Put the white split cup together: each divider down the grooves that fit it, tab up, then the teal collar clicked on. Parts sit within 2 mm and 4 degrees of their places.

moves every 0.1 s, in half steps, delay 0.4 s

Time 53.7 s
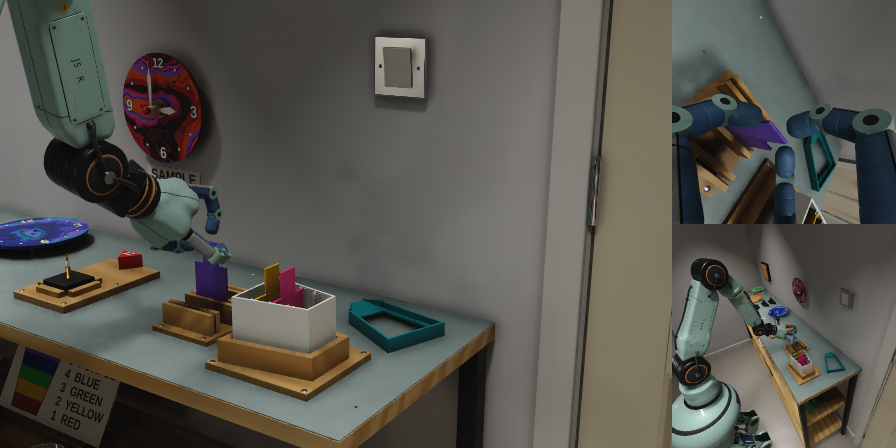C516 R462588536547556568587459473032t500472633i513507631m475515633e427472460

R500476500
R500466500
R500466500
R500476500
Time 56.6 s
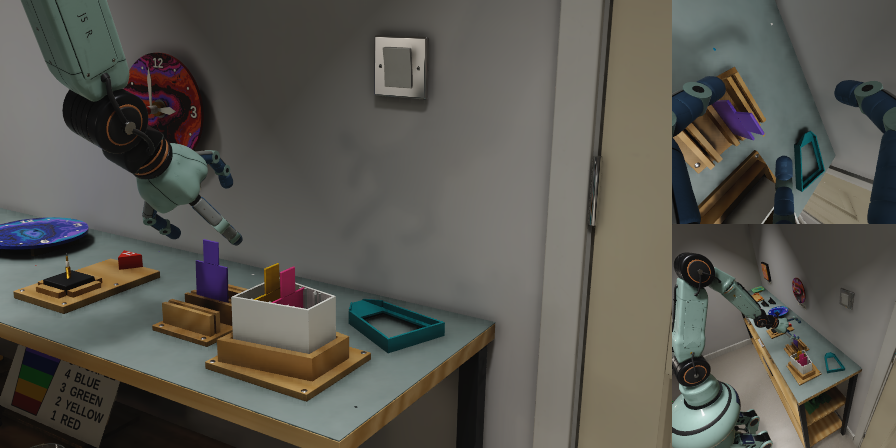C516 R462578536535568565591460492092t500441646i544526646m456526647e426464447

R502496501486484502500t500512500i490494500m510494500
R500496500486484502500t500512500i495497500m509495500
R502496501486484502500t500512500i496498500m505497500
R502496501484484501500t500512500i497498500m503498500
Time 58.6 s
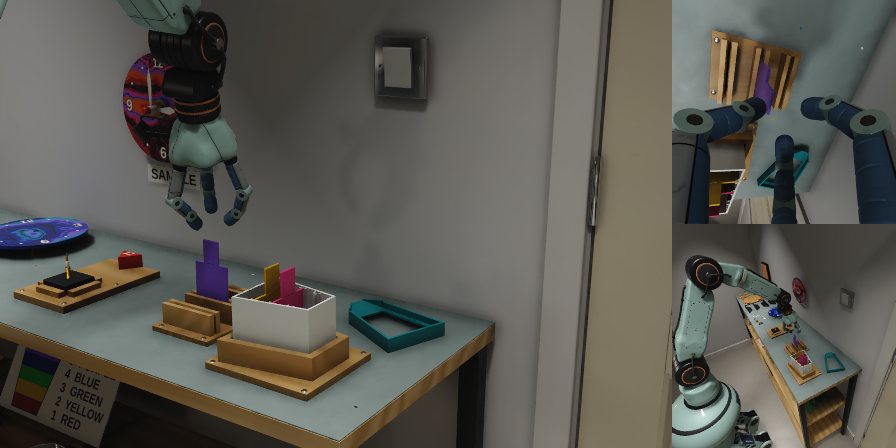C516 R462578535503597526575480564035t500474647i522513647m478513646e432468452

R500504503483486500500
R500504503486488499500
R500502500490490500500
R500502500494494501500
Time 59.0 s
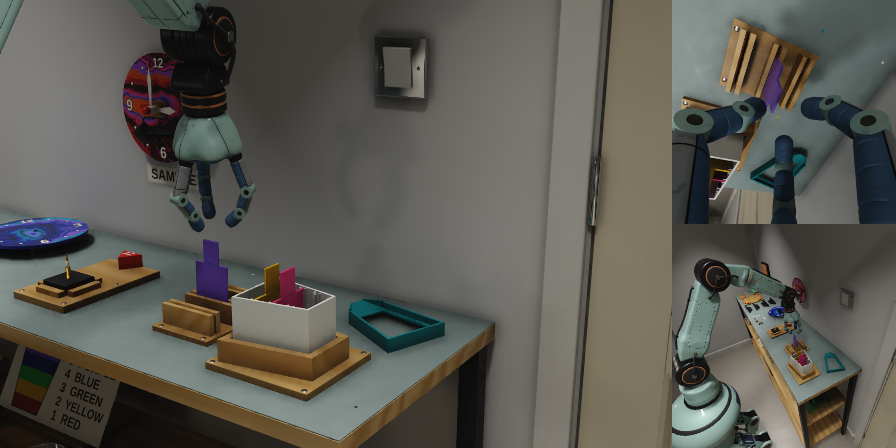C516 R462579535501599512565491576035t500474647i522513647m478513646e434472458

hold
hold
hold
R497518500t500505500i496498500m504498500
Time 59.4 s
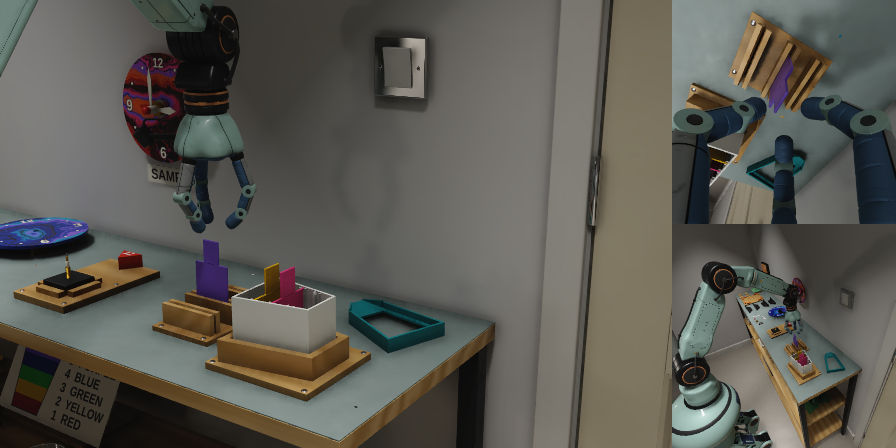C516 R462580535500600501557499582035t500474647i522513647m478513646e434476462

R496536502
R498542503t500505500i496497500m504498500
R500538500t500505500i496497500m504497500
R500522500t500505500i496497500m504497500
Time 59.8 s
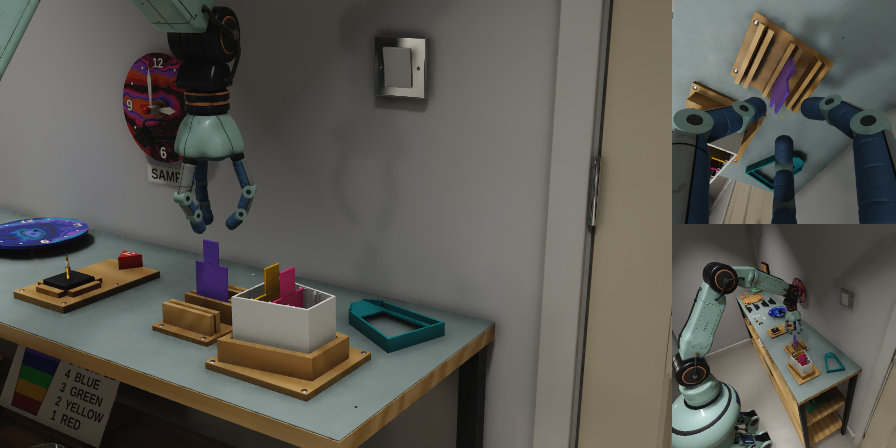C516 R462580535500600500556500583035t500474647i522513647m478513646e435476463

Rt500505500i495498500m504497500
Rt500505500i495498500m504498500
Rt500505500i495498500m504498500
Rt500505500i495497500m505498500
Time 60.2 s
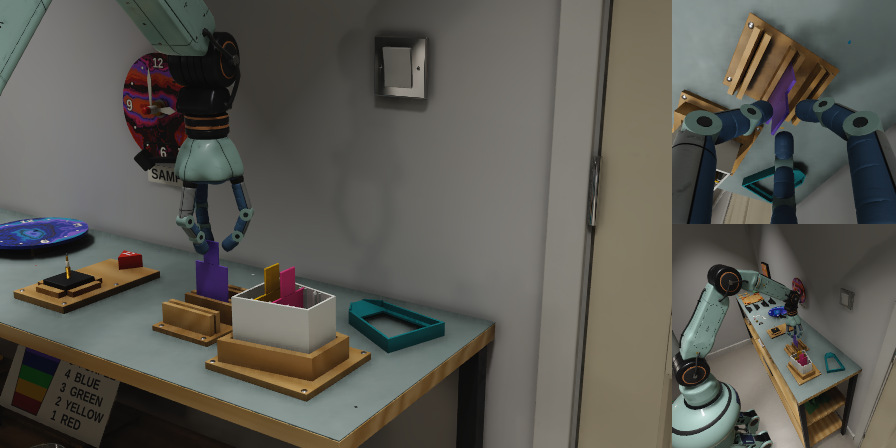C516 R462589535500600500556500583023t500481647i517509647m483510647e436479466

Rt500505500i495497500m505497500
Rt500501500i495497500m505497500
Rt500499500i495497500m505497500
Rt500503499i498498499m502499499
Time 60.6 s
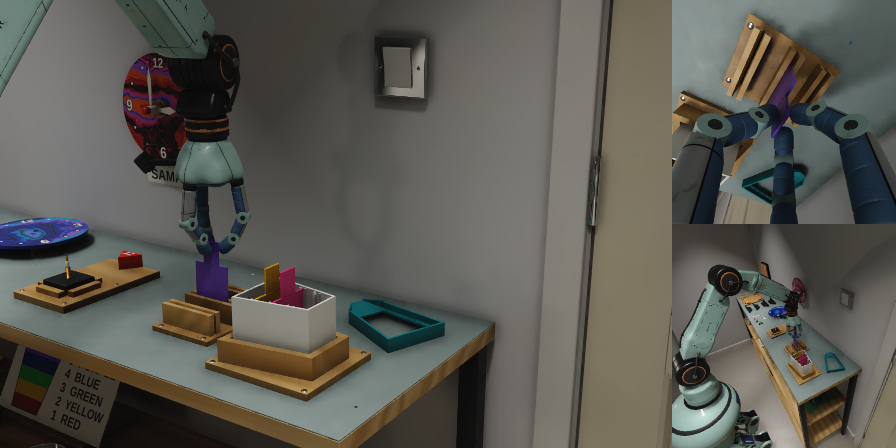C516 R462589535500600500556500583011t500488647i512507647m487507647e436479466

Rt500517491i483489487m516490488
Rt500529481i470482471m529483473
Rt500535472i463477458m536478460
R500496500t500533473i465478460m535478462
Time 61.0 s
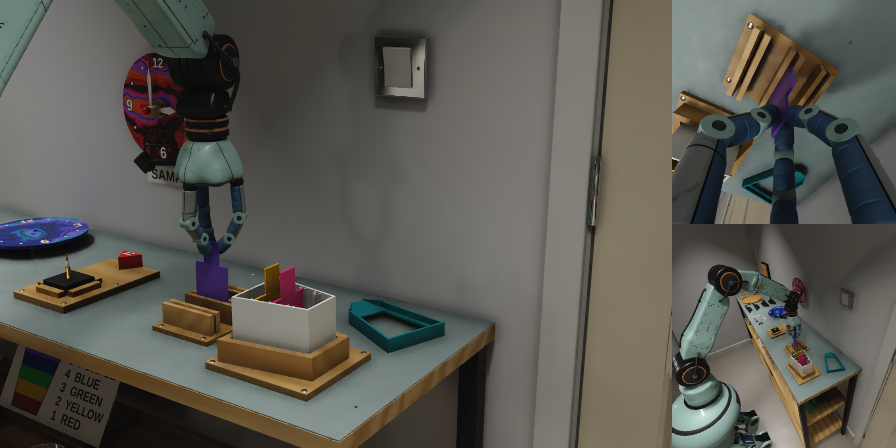C516 R462589535500600500556500583004t500488647i507505648m492505647e436479466

R500478500t500533474i465478461m535479462
R503456500t500532475
R502430497498494499500i465478460
R505408494498482499500
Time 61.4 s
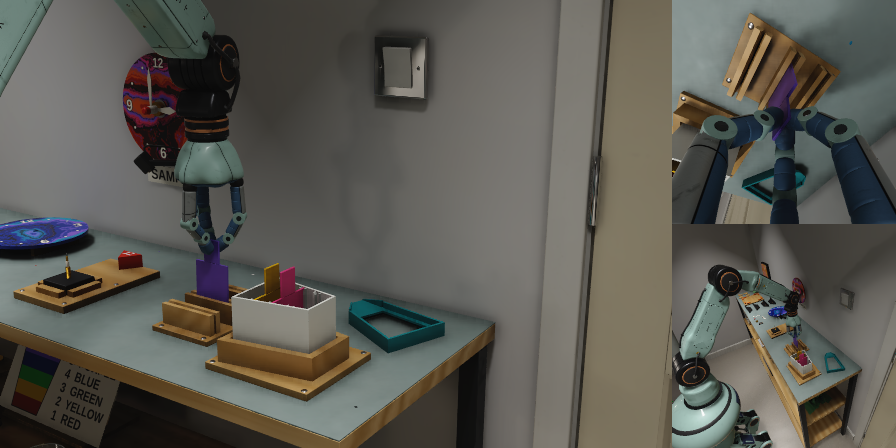C516 R462589535500600500556500583000t500492645i504504645m495504645e436479466

R516394477500462500500
R532390459500440500500
R549402439500424500500
R564420425500414500500
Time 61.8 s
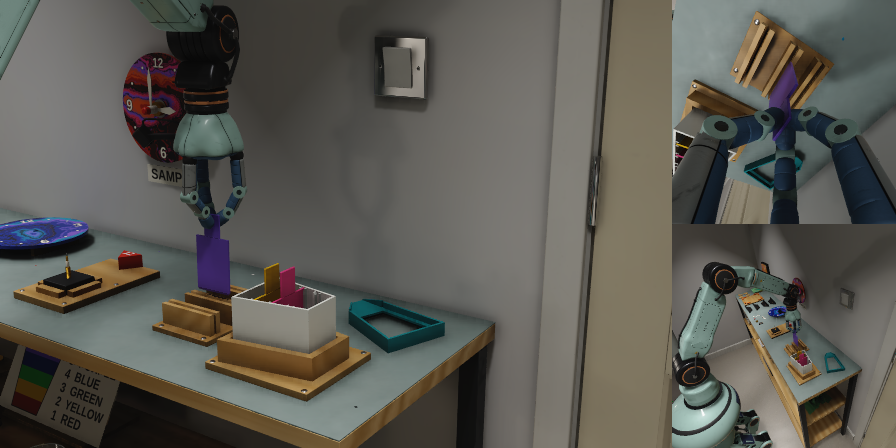C516 R462577535500600500553500585000t500492645i504504645m495505645e434476463

R570442417500410500500
R572460411500410500500
R569478414500420500500
R565494421500430500500
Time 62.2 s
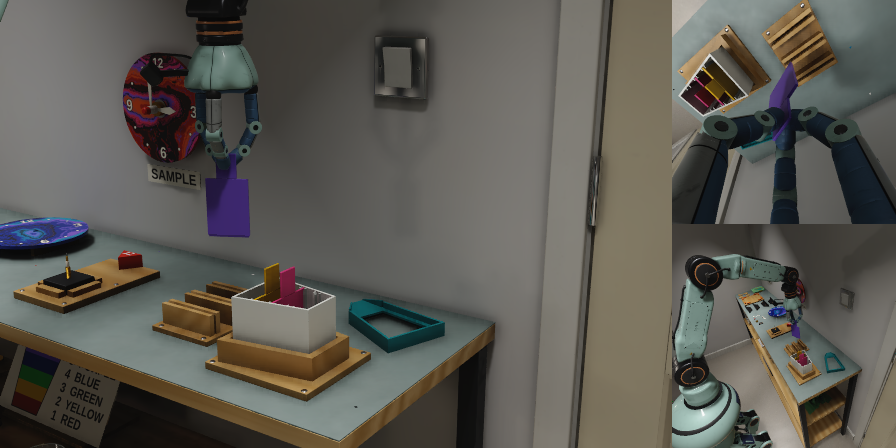C516 R470555525500600501508499600000t500492645i504505645m495505645e433468451

R555518434500440500500
R545542448500448500500
R529562467498458499500
R518570479498468499500
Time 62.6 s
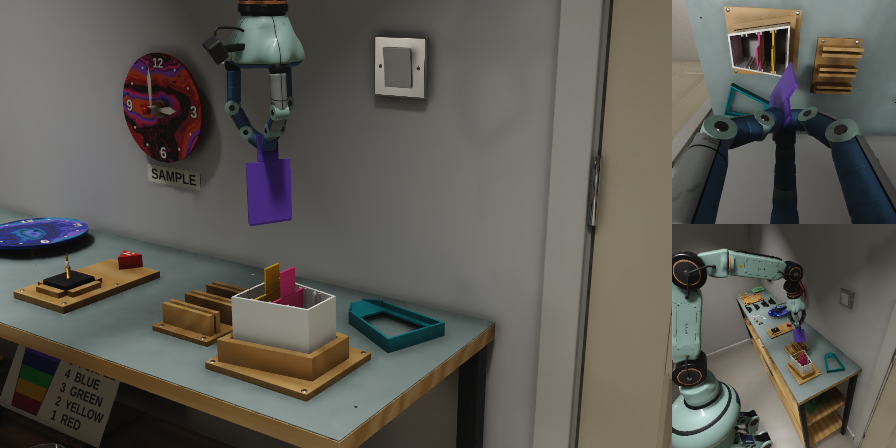C516 R486547506499600502448497585000t500492645i504505645m495505645e434462439

R510558490500480500500
R502538497
R498520499
hold
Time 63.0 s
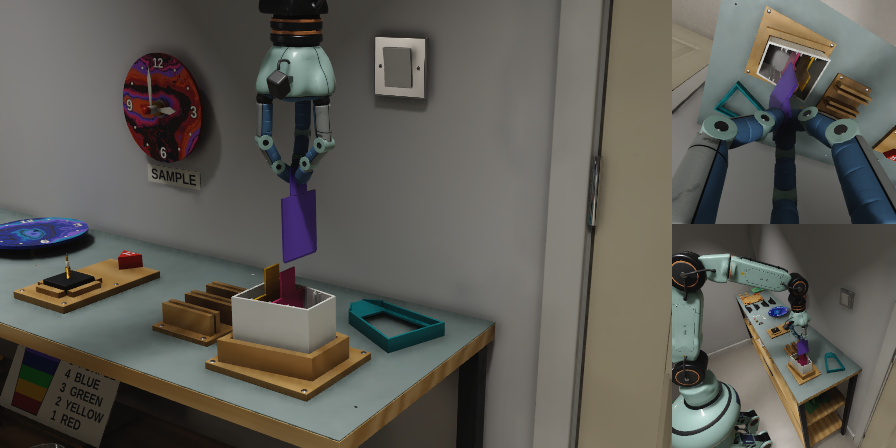C516 R494557496498600502421497561000t500492645i504505645m495505645e437462437

hold
hold
R500508500
R500516500499498502500
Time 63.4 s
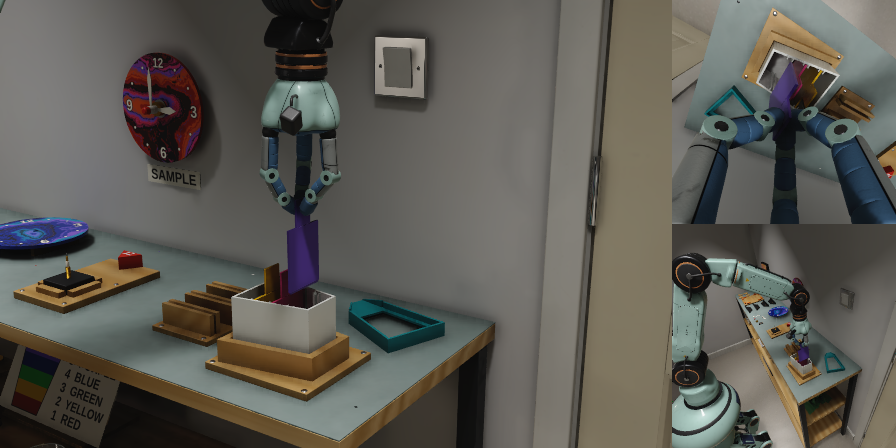C516 R495564495498600502418497557000t500492645i504505645m495505645e439464439

R499522502
R502524501
R500530500
R500538500
R500550500
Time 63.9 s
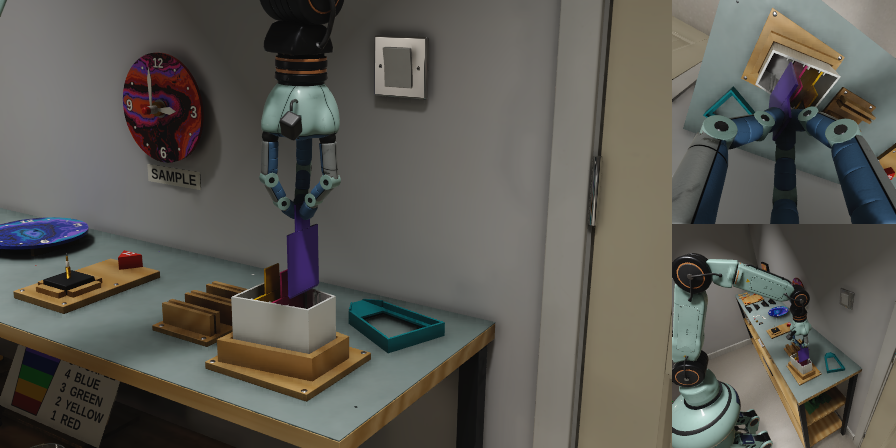C516 R495566495497600502417497556000t500492645i504505645m495505645e440464440

R500560500
R500560500
R500552500
R500538500
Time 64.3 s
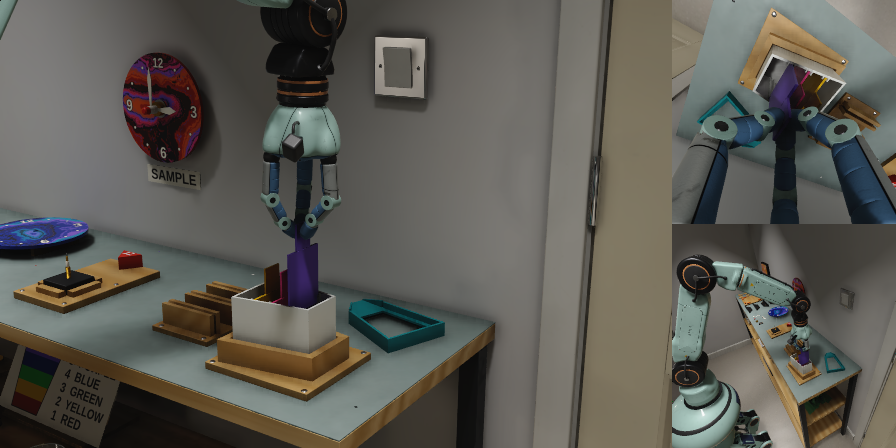C516 R495573495497600501417497556000t500492645i504505645m495505645e442466442

R500522500
R500510500
Rt500531476
hold
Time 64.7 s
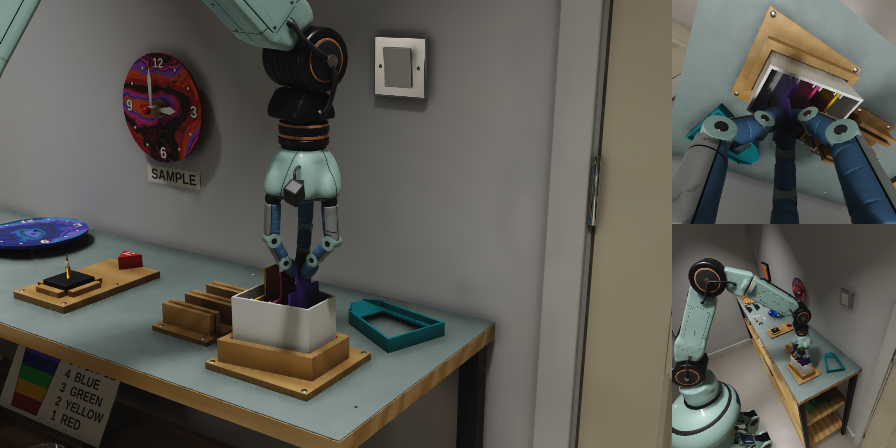C516 R495585495497600501417497556000t500492645i504505645m495505645e446470446

hold
R500502500t500517489i479487483m520487484
R500500500t500501500i499500500m501500500
Rt500498500i502501500m498501500
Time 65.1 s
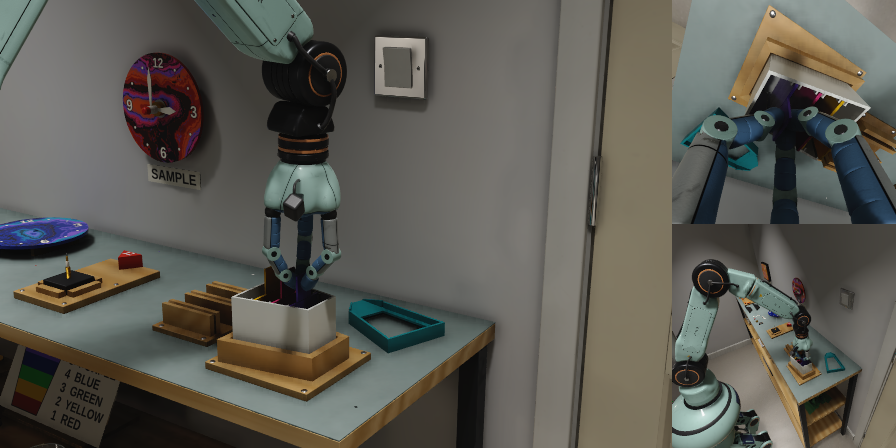C516 R495588495497600502417497556000t500492645i504504645m495505645e447471447

R500496500t500496500i503502500m497502500
R501480498t500490500i510505500m491504500
R503462502t500475500i520510501m481510501
R510452510500504500500t500467500i529515501m471515501
R524454522498508499500t500464500i534518500m466519501
R547472541498512499500t500472500i530516499m470516500
R569494562498518499500t500483500i520511499
